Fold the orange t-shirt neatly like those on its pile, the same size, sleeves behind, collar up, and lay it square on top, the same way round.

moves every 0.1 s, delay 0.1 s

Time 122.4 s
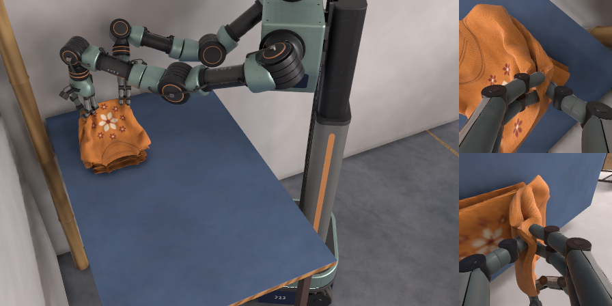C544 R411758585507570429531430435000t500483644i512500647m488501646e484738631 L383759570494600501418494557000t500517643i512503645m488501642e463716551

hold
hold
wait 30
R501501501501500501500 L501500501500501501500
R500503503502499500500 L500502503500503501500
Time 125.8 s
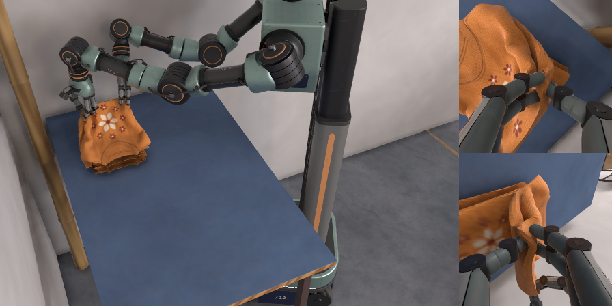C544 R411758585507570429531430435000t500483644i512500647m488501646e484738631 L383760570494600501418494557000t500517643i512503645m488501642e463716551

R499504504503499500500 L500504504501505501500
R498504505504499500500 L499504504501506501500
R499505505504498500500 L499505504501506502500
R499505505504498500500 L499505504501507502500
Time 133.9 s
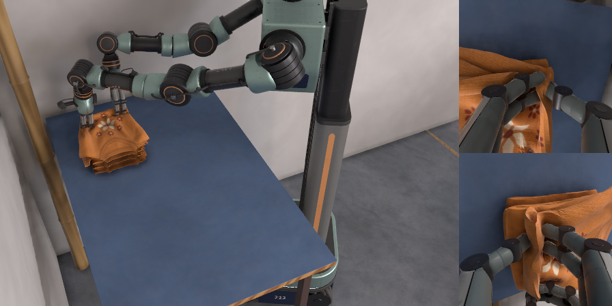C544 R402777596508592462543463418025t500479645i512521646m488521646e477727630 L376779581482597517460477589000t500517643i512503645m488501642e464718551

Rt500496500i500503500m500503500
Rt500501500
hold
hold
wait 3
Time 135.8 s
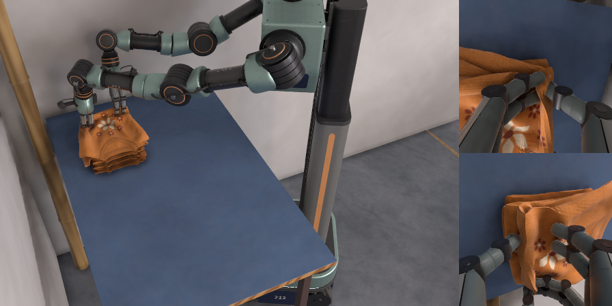C544 R401773596508592462543463418036t500473646i512526646m488526647e475724630 L376779581482597517460477589000t500517643i512503645m488501642e464718551

R494499497
R494502497
R497506498
R500509500
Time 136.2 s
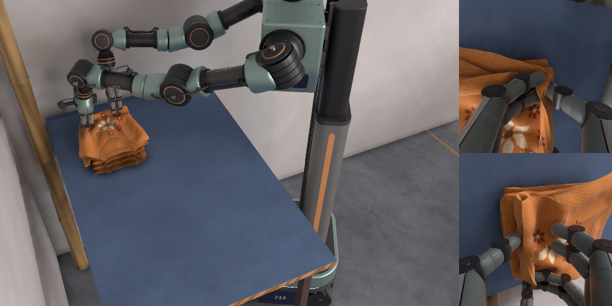C544 R398774595508592462543463418036t500473646i512526646m488526647e472718631 L376779581482597517460477589000t500517643i512503645m488501642e464718551

R502510500
R502508500
R503504500500500501500
hold
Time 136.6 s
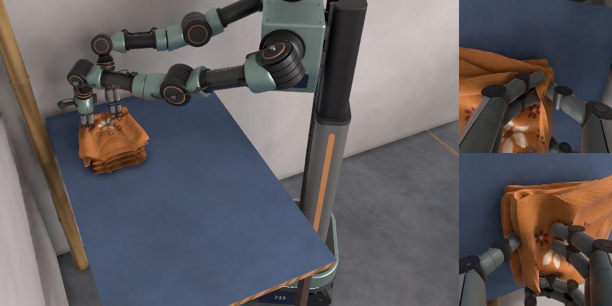C544 R398778594508592462543463418036t500473646i512526646m488526647e472718631 L376779581482597517460477589000t500517643i512503645m488501642e464718551

hold
hold
hold
Rt500505500i500496500m500495500
Ri500495500
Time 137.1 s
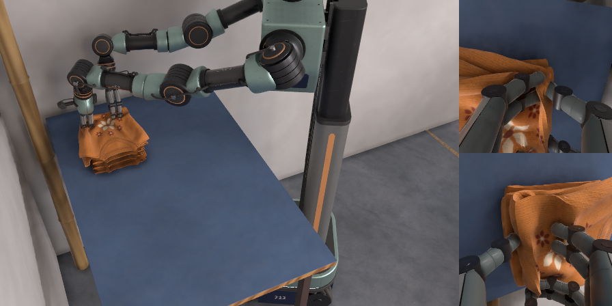C544 R398778594507592462543463418032t500475646i512525646m488524647e473719631 L376779581482597517460477589000t500517643i512503645m488501642e464718551

Rt500505500m500495500
Rt500506500i500495500m500495500
Rt500505500i500495500m500495500
Rt500506500i500495500m500495500
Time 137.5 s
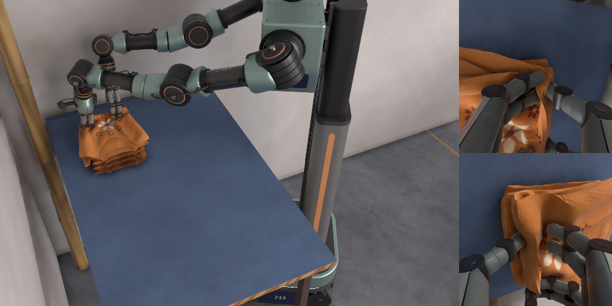C544 R398778594507592462543463418020t500482646i512519647m488519647e473719631 L376779581482597517460477589000t500517643i512503645m488501642e464718551

Rt500505500i500495500m500494500
Rt500505500i500495500m500494500
Rt500505500i500495500m500494500
Rt500505500i500495500m500494500
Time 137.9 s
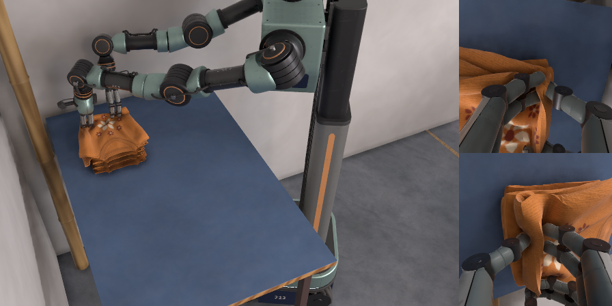C544 R398778594507592462543463418011t500486646i512515647m488513647e473719631 L376779581482597517460477589000t500517643i512503645m488501642e464718551

Rt500506500i500495500m500494500
Rt500506500i500494500m500493500
Rt500506499i500494499m500493499
Rt500507499i500493499m500492499
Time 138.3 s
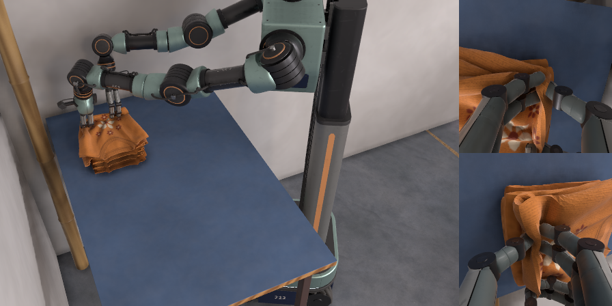C544 R398778594507592462543463418002t500490647i512510647m488509648e473719631 L376779581482597517460477589000t500517643i512503645m488501642e464718551

Rt500502498i500493499m500491498
Ri500493499m500496498
Rt500503498i500492499
Rt500503499i500492499
Rt500509497i500493497m500491497
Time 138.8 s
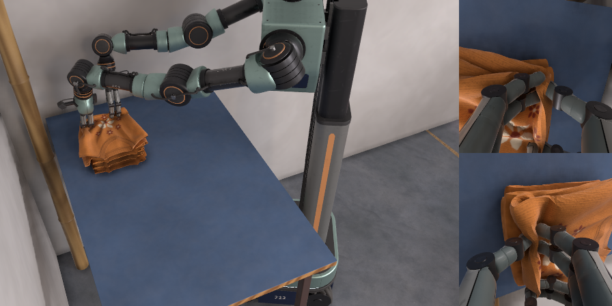C544 R398778594507592462543463418002t500488647i512507648m488508648e473719631 L376779581482597517460477589000t500517643i512503645m488501642e464718551

Rt500520490i500485492m500482492
Rt500530482i500477486m500474487
Rt500532480i500475485m500473485
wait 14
Rt500527483i500480488m500478487 Lt500479490i500515490m500508495
Rt500510493i500497495m500495495 Lt500492497i500497498m500493501
Rt500489499i500516499m500515499 Lt500507501i500479501m500477504
Rt500481500i500522500m500522499 Lt500513503i500473502m500473505
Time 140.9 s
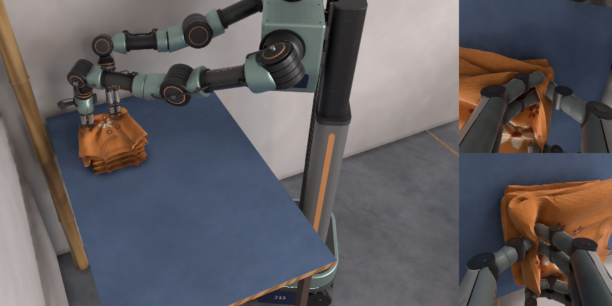C544 R398778594507592462543463418000t500490645i512507646m488507647e473719631 L376779581482597517460477589000t500516643i512500645m488498642e464718551

Rt500478501i500523501m500523500 Lt500515503i500471502m500473504
Rt500487501i500513501m500514500 Li500475500m500476502
R502498500t500496500i500504500m500505500 Lt500503500i500481499m500478502
Rt500501500 Li500486500m500481502
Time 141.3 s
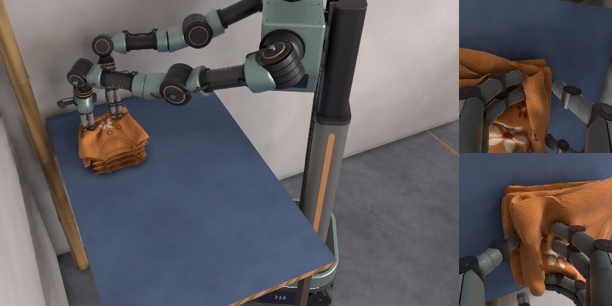C544 R398778595507592462543463418042t500470645i512529647m488529646e473719631 L375779582482597517460477589039t500530646i512471646m488476645e464717551

Rm500499500 Lm500484502
Lt500499500i500496501m500485503
Li500499501
Li500501501
Li500502501
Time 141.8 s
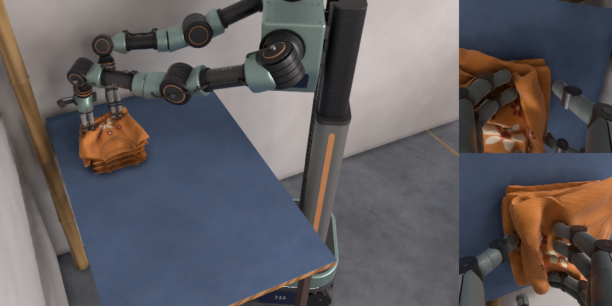C544 R398778595507592462543463418041t500471645i512528647m488528646e472718631 L375778582482597517460477589044t500529646i512465646m488471645e463717551

Li500503501m500487503
L503503497i500504501
R501495501 L503499498i500505500m500487503
R501490502 L503495499i500505500
R501485502 L502490500i500505500
R502484501 L502486500i500503500m500492502
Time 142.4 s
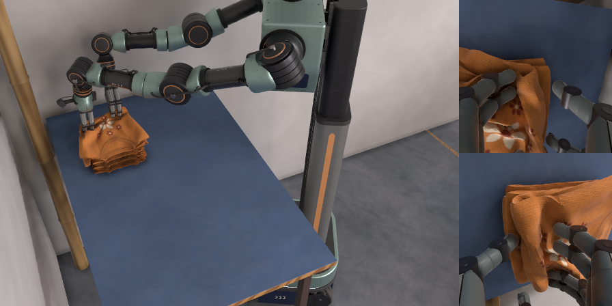C544 R398776595507592462543463418041t500471645i512528647m488528646e472719631 L376777582482597517460477589044t500529646i512470647m488466648e464717551

R502484500 L501483500500500500500m500497501
R503483500 L502482500m500505500
R504483500499500499500 L503481499499500500500m500511498
R506483498498500498500 L504483497499500499500m500511498
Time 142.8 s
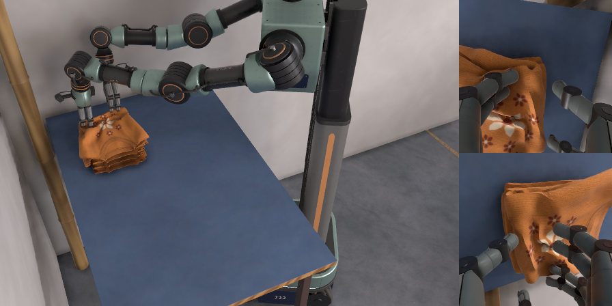C544 R398769595507592462543463418041t500471645i512528647m488528646e473718630 L375770582482597516460478589044t500529646i512472647m488463649e463716552

R507483497496500498500 L504483495498500498500m500507498
R509484495495500497500 L504483493497500498500
R511485494494499496500 L506484491497500498500
R513485492493499495500 L506484490497500497500
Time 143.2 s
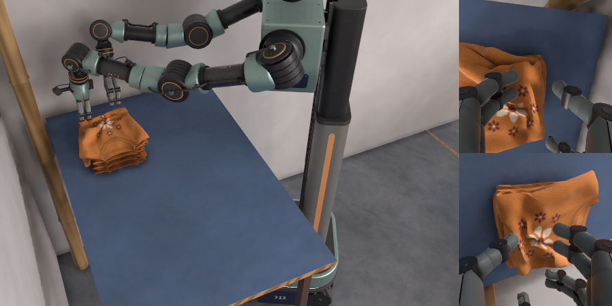C544 R400763593511590457542457420041t500471645i512528647m488528646e473719631 L376764579485598513459482589040t500529646i512472647m488471647e463714552

R514486491493499495500 L507485488496500496500
R514488490492499495500 L507486487495500496500
R515489489492499495500 L507489487495500497500
R515491490492500494500 L507489487496500497500
